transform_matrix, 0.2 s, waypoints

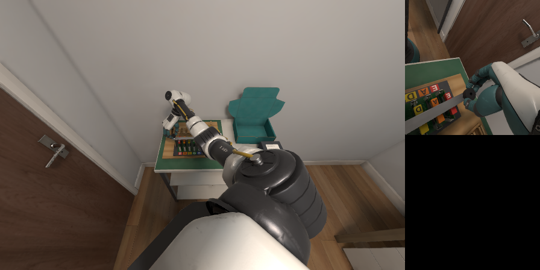R 528 -329 139, -1 0 -100, 12 99 0, 18, tips 15 30 124, 24 63 125, 6 64 125, -10 43 56, -22 42 51. Base. Head -47 49. Camera 45 -62 753, 44 -48 -76, -74 -68 0
matrix: -0.992 0.123 -0.005 0.528 0.123 0.992 0.003 -0.329 0.005 0.002 -1.000 0.139; gripper: 0.018; thumb: 0.015 0.030 0.124; index: 0.024 0.063 0.125; middle: 0.006 0.064 0.125; ring: -0.010 0.043 0.056; little: -0.022 0.042 0.051
base: 0.000 0.000 0.000
head: -0.827 0.862

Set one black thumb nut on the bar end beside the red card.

matrix: -0.992 0.125 -0.007 0.528 0.125 0.992 0.001 -0.329 0.007 0.000 -1.000 0.133; gripper: 0.003; thumb: 0.016 0.045 0.120; index: 0.023 0.055 0.123; middle: 0.006 0.058 0.122; ring: -0.010 0.043 0.055; little: -0.021 0.042 0.051
